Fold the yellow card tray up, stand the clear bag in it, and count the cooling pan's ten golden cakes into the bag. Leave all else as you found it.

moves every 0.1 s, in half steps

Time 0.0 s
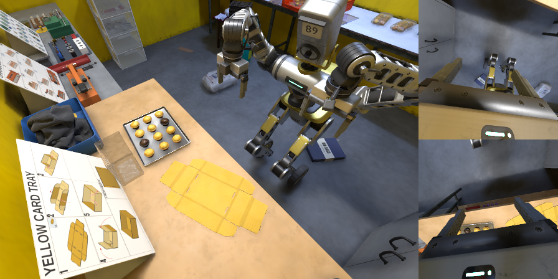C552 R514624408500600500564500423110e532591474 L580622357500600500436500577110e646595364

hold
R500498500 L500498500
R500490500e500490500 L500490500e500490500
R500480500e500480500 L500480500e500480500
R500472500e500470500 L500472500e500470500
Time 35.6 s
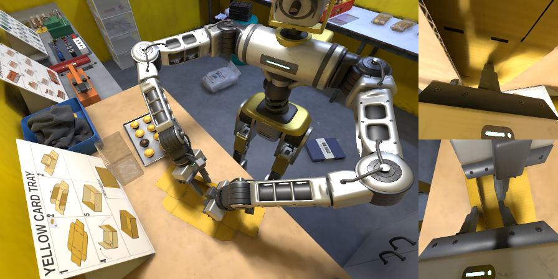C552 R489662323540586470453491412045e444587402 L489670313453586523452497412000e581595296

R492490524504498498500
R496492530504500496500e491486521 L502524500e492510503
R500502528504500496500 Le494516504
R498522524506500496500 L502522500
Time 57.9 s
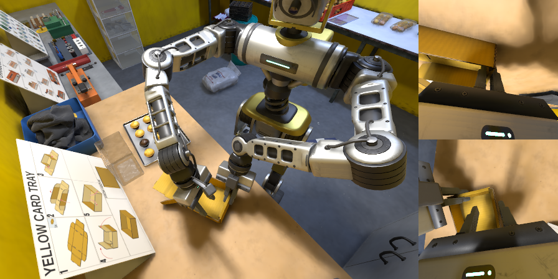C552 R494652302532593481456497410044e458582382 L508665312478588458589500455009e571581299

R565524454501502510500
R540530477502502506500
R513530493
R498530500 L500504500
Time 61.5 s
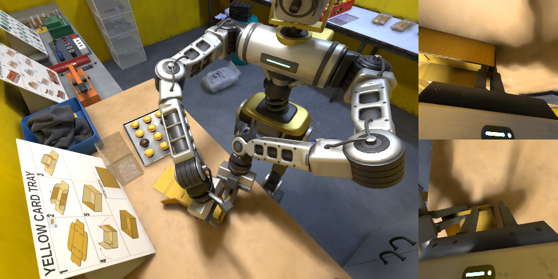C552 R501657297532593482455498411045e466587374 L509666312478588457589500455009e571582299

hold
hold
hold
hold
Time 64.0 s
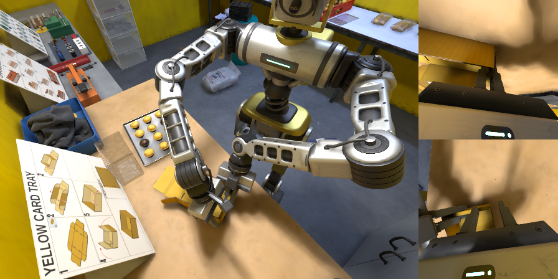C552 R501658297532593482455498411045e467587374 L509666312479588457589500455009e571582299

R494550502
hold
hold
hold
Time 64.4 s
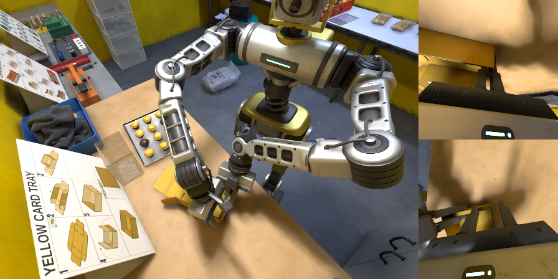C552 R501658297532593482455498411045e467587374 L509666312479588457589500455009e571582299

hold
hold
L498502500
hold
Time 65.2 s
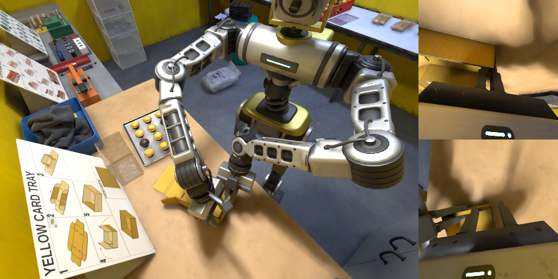C552 R501658297532593482455498411045e467587374 L509666312479588457589500455009e571582299

hold
hold
hold
hold
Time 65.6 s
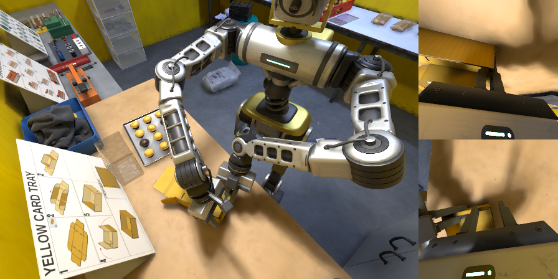C552 R501658297532593482455498411045e467587374 L509666312479588457589500455009e571582299

hold
hold
hold
hold
hold
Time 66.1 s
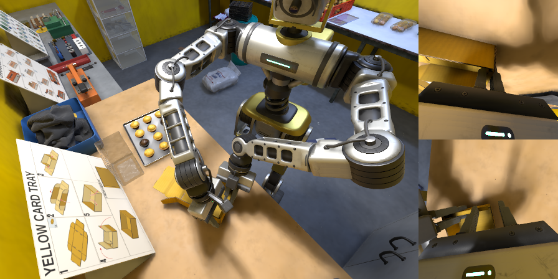C552 R501658297532593482455498411045e467587374 L509666312479588457589500455009e571582299

hold
hold
hold
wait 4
R494518502
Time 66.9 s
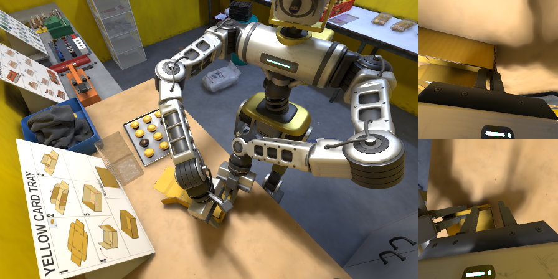C552 R501658297532593482455498411045e467587374 L509666312479588457589500455009e571582299

R494490504 L500502500
R495468508 L512498505
R499458512 L523494510
R511474513 L529496510
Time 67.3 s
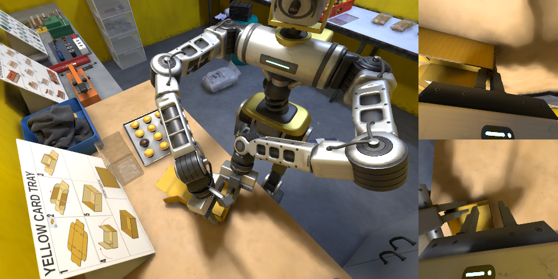C552 R501652299529594482455497411044e464582376 L511666314479588458589500455009e572581298

R521492511 L528500508
R516502505 L518502505
hold
hold
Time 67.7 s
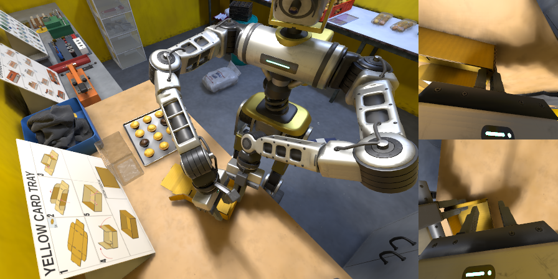C552 R504651300529594481455496411044e464580376 L515666315479588458589500455009e575581297

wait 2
L500500500
R502504502
R504504504 L502500500
R502504502
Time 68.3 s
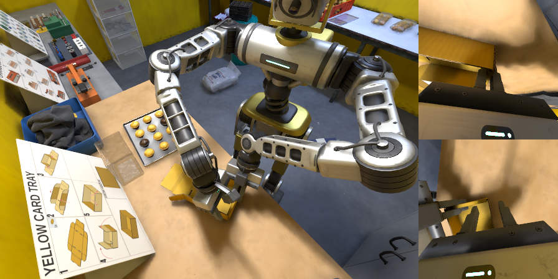C552 R504652301529594482455496411044e464580376 L515665315479588458589500455009e575581297

hold
hold
L500500502500500500535
hold
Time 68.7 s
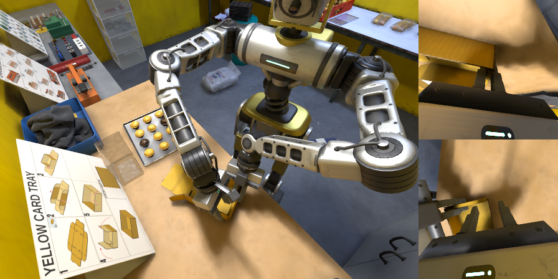C552 R504652301529594481455496411044e464580376 L515665315479588458589500455027e575581297

hold
hold
hold
R482502503498500498500 L500500500
R453504507496500494500 L500498500
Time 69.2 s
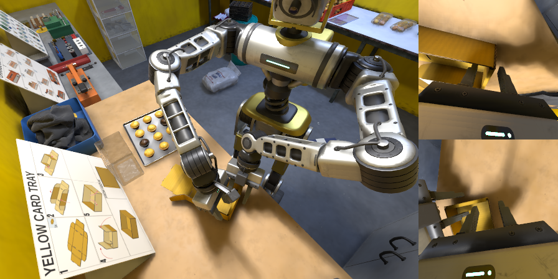C552 R503652301529594481455496411044e463581377 L516665315479588458589500455044e575581297

R427504511495500492500e460514535 L501486508
R413506512495498490500e457516539 L507468517e500474502
R409506514493498489500 L510454523
R409506514493500489500 L512450525
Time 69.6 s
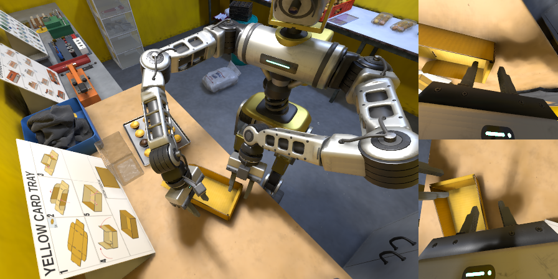C552 R485653304536590477456495410044e454585385 L517659318478588458589500455044e575576298

R415506512495500490500 L505462516500508500500
R425506511495500490500 L494478506500522500500
R449506507496500494500 L486490499500532500500
R478502502 L486494497500534502500
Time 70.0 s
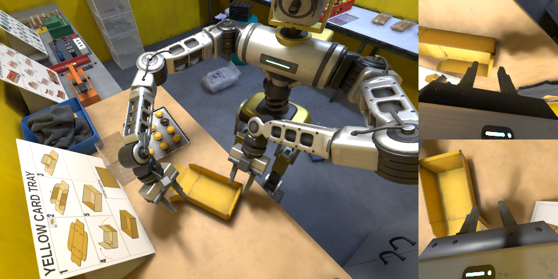C552 R469654307543587473455494411044e450590391 L516653320473588461582500443044e579572297

L486496497500534502500e526488494
L486494497500534502500e522486498
L484494497498534502500
L486496497500534502500
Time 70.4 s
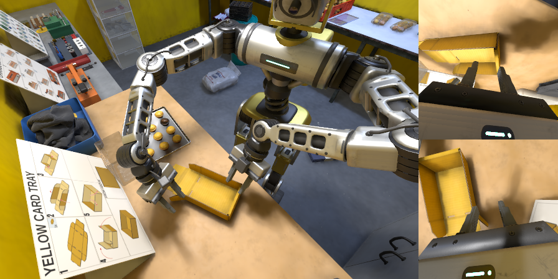C552 R469654307542587473455494411044e450590391 L513652320462587469564501423044e584570296

L486496497500534502500
L486496499500534502500
L486498499500534502500e516490499
L488500499500534502500
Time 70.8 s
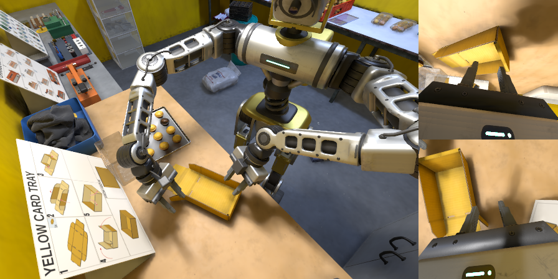C552 R469654307542587473455494411044e450590391 L510651319454587481542502409044e588569296

L488500499498534502500
L488502499498534502500
L488504499500534500500
L488504499500534500500e510504497
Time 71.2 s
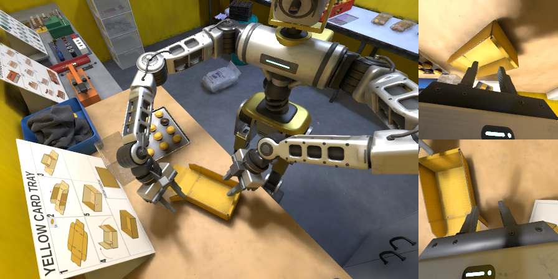C552 R469654307542587473455494411044e450590391 L507651319450586492517501401044e590567296

L488504499500534502500e512516495
L490506499500534502500e510522495
L490506499500534502500e506514496
L490506499500534502500
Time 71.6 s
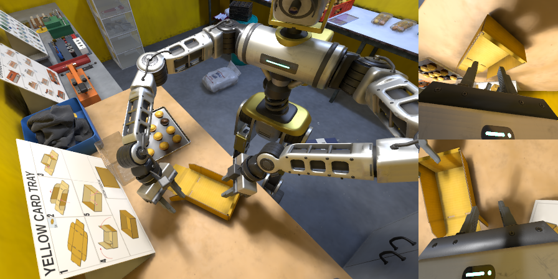C552 R469654307542587473455494411044e450590391 L505653319448586506491501400044e593571295

L490508499498534502500
L490508501498534502500
L488508499500534502500
L490510499500534502500
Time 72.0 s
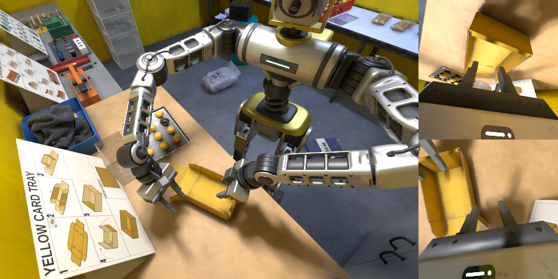C552 R469654307542587473455494411044e450590391 L502654319450585518466501406044e592574294

L494532500500526502500
L498564500498512500500
L500572500
L500556500500500500500
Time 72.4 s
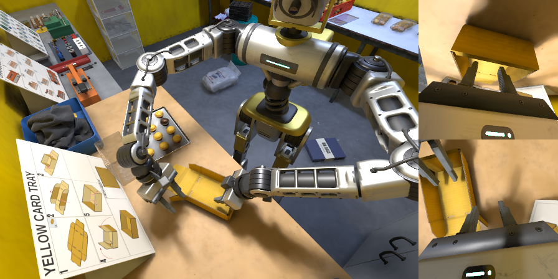C552 R469654307542587473455494411044e450590391 L501665319453585524455500411044e589583294

L500538500
L500528500
L500518500
hold
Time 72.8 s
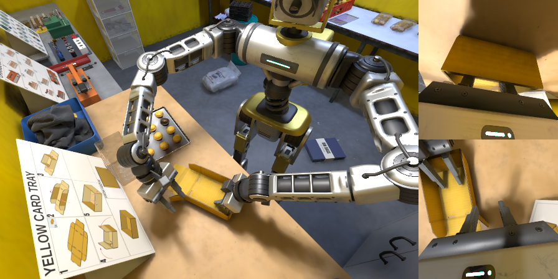C552 R469654307542587473455494411044e450590391 L501670319452584524455500411044e588587294

hold
hold
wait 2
R496500498
hold
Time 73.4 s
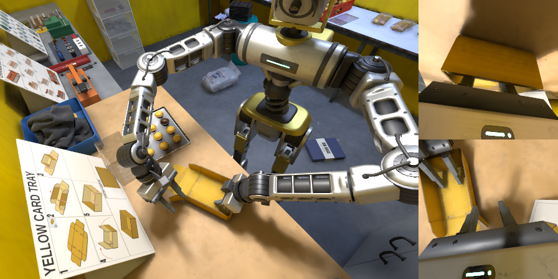C552 R468654307542587473455494411044e450590391 L501670319452584524455500411044e588587294

hold
R500502498500500500460
R500502498500500500460
R498502498500500500473
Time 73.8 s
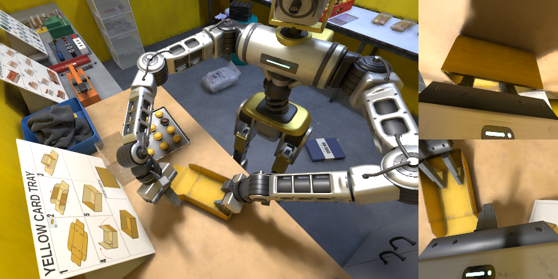C552 R469654307542587473455494411000e450590391 L501670319452584524455500411044e588587294

hold
hold
R496522498
R492554497
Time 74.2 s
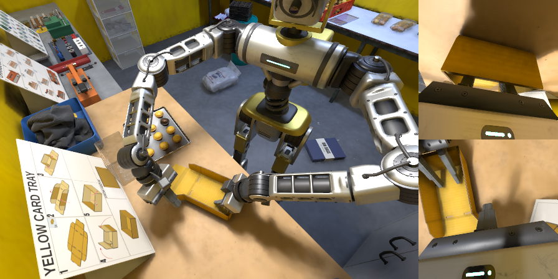C552 R468657306542587473455494411000e450591391 L501670319452584524455500411044e588587294

R492570497
R496566498
R485546517506502496500
R465522548515502493500
